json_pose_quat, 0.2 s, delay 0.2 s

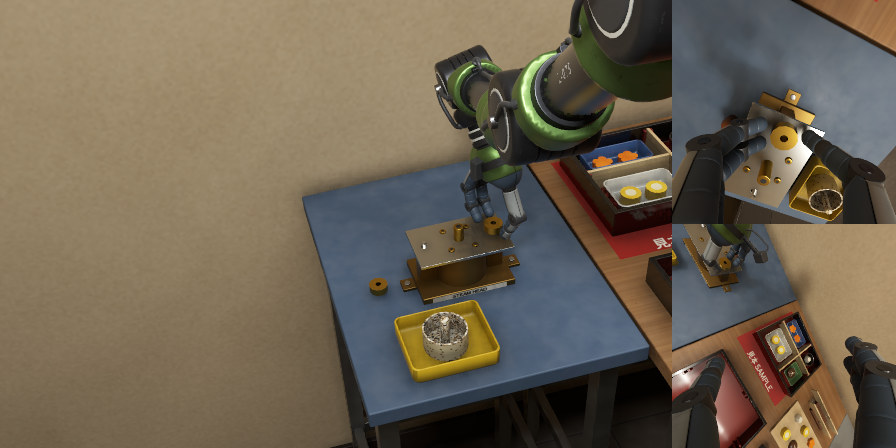R 584 69 311, 58 33 -75, 81 -11 58, 126, tips 0 -75 146, 12 74 147, -12 74 147. L 595 326 95, 2 2 -100, -81 -59 -3, 37, tips 0 28 145, 12 -26 146, -12 -26 146. Base. Camera -458 371 965, 76 15 -63, 10 -99 -11
{"right": {"position": [0.584, 0.069, 0.311], "rotation": [0.096, 0.660, 0.662, 0.342], "gripper": 0.126, "thumb": [0.000, -0.075, 0.146], "index": [0.012, 0.074, 0.147], "middle": [-0.012, 0.074, 0.147]}, "left": {"position": [0.595, 0.326, 0.095], "rotation": [0.014, -0.891, 0.454, -0.006], "gripper": 0.037, "thumb": [0.000, 0.028, 0.145], "index": [0.012, -0.026, 0.146], "middle": [-0.012, -0.026, 0.146]}, "base": [0.000, 0.000, 0.000]}

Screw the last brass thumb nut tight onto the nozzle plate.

{"right": {"position": [0.583, 0.069, 0.311]}, "left": {"position": [0.594, 0.325, 0.109], "rotation": [0.014, -0.998, -0.057, -0.001]}}
